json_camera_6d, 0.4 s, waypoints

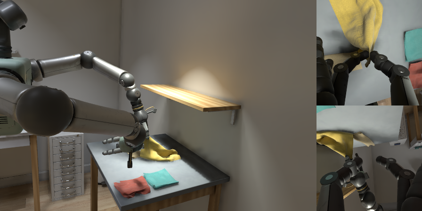R -125 182 968, -20 36 91, -98 -3 -20, 24, tips 0 -22 145, 23 101 131, 0 20 147, -23 103 129. L -61 163 1209, 29 94 15, 26 7 -96, 0, tips 0 9 146, 23 -86 142, 0 -7 148, -23 -78 145. Base. Camera 560, 7 -97 -22
{"right": {"position": [-0.125, 0.182, 0.968], "rotation": [0.044, 0.931, -0.363, -0.979, -0.032, -0.202], "gripper": 0.024, "thumb": [0.000, -0.022, 0.145], "index": [0.023, 0.101, 0.131], "middle": [0.000, 0.020, 0.147], "ring": [-0.023, 0.103, 0.129]}, "left": {"position": [-0.061, 0.163, 1.209], "rotation": [0.920, -0.320, 0.226, 0.261, 0.070, -0.963], "gripper": 0.000, "thumb": [0.000, 0.009, 0.146], "index": [0.023, -0.086, 0.142], "middle": [0.000, -0.007, 0.148], "ring": [-0.023, -0.078, 0.145]}, "base": [0.000, 0.000, 0.000]}

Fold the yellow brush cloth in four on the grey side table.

{"right": {"position": [-0.124, 0.183, 0.967], "rotation": [0.044, 0.931, -0.363, -0.979, -0.032, -0.201], "gripper": 0.024, "thumb": [0.000, -0.022, 0.145], "index": [0.023, 0.103, 0.128], "middle": [0.000, 0.020, 0.146], "ring": [-0.023, 0.102, 0.129]}, "left": {"position": [-0.073, 0.134, 1.187], "rotation": [0.848, -0.266, 0.458, 0.475, -0.001, -0.880], "gripper": 0.000, "thumb": [0.000, -0.018, 0.129], "index": [0.023, -0.086, 0.142], "middle": [0.000, 0.034, 0.118], "ring": [-0.023, -0.078, 0.145]}, "base": [0.000, -0.001, 0.000]}
